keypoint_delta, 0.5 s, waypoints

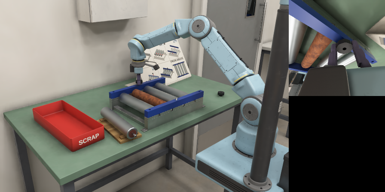R -31 480 1357, 1 100 1, 0 -1 100, 34. Base. Camera 589, 0 38 93, 100 1 0

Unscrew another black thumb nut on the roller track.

R512501509518499544484501456 B500500500
